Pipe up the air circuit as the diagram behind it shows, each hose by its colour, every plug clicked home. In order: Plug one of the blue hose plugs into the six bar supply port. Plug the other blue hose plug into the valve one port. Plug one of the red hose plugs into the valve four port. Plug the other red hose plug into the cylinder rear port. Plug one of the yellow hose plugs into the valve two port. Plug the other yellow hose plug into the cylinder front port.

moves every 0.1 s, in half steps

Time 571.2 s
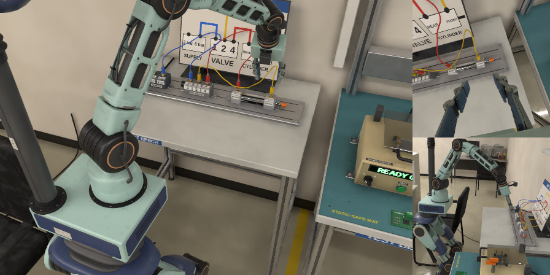C541 R553670534513592538594500467060e479575458

R496474482486500505500
hold
hold
R500502500500500500500
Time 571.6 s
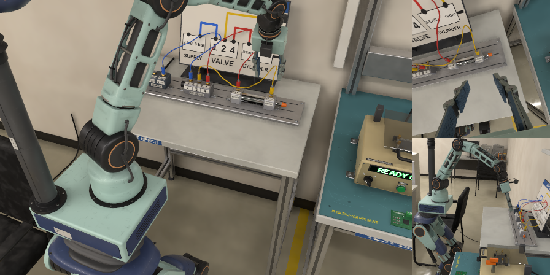C541 R552667531511594532594500467060e478575459

hold
hold
hold
hold
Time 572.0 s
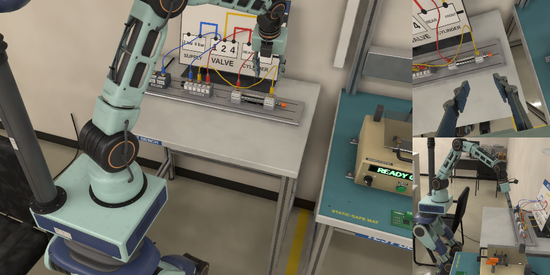C541 R552667531511594532594500467060e478575459

hold
hold
hold
hold
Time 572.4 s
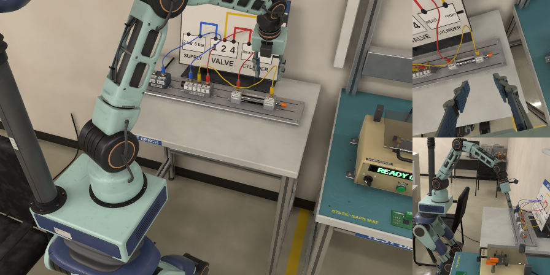C541 R552667531511594532594500467060e478575459

done
